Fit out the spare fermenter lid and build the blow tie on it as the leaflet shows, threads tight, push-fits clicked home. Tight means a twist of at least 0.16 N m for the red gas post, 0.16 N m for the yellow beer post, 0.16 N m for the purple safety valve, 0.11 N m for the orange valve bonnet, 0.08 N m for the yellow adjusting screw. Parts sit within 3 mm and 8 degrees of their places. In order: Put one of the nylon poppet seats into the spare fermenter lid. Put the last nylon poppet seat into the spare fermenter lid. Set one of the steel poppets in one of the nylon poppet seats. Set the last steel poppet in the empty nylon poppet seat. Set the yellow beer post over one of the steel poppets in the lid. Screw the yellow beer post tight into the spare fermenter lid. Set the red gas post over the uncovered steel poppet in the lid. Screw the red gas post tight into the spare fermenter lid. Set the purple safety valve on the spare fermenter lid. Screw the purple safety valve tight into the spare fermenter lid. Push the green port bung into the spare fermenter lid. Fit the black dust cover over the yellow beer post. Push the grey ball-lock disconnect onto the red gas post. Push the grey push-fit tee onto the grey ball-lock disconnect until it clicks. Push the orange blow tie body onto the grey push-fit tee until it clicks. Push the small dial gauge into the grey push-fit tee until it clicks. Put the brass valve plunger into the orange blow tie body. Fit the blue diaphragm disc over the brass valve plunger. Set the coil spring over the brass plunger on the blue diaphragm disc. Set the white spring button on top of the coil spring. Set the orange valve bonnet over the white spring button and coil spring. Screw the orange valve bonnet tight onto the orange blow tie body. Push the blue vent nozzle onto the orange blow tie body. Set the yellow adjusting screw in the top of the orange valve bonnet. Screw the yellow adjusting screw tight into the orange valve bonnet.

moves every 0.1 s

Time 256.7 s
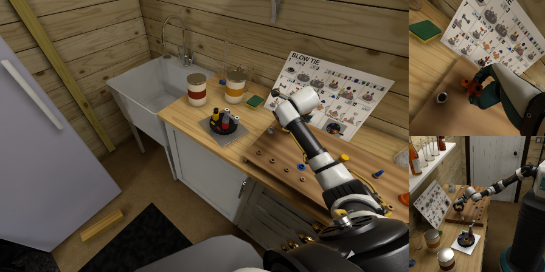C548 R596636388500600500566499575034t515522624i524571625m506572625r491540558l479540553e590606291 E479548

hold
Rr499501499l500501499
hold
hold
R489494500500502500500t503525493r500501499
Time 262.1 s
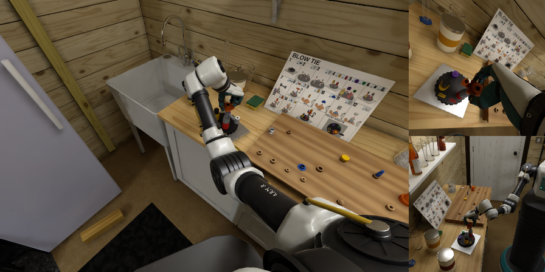C548 R527619398499600502583500557034t516522624i524571625m506571625r490542556l478541551e520604311 E479548

Rt500507499i499496499m500497499
Rt500499500i500501500m500501500
Rt500497500i501503500m500503500
Rt500496500i500505500m500505500
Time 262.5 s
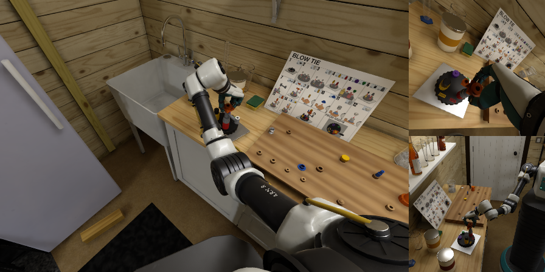C548 R527620398499600502582500557039t516519624i524573626m506573625r490542556l478541551e520604311 E479548

Rt500494500i500507500m500507500r500499502l500500503
Rt499496500i500504500m500504500r500498506l500499503
Rr500500505l501498506
Rr500500503
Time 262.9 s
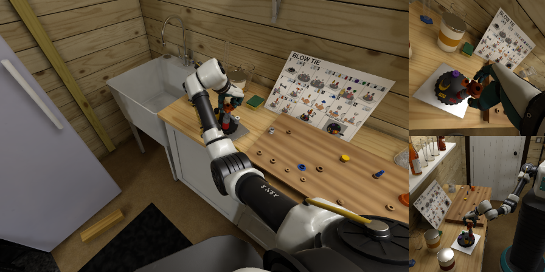C548 R527620398499600502582500557049t515515624i524579626m507579625r490541561l478540555e520605310 E479548

R499499498r500500502l500500503
Rr500500502l500500502
Rr500500502l500500502
R499497499r500500502
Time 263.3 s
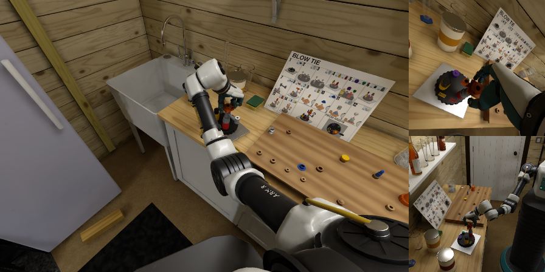C548 R527620398499600502582500557050t515514624i524579626m507579625r490541564l479539559e520605310 E479548

R499490498
R499482498499500499500t500506500i500494500m500494500r500499502
R499478497t500512500i500488500m500488500
R498480497t500512500i500488500m500488500
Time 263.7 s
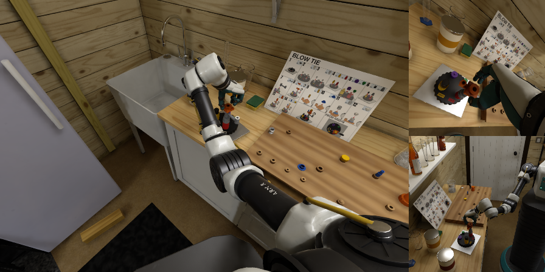C548 R527615398500600501582500557038t515520624i524573626m507573626r490540566l479539559e520602312 E479548

R499487498499500500500t500511500i500488500m500487500
Rt500509500i500494500m500494500
Rt500504500i499495500m500495500
Rt500503500
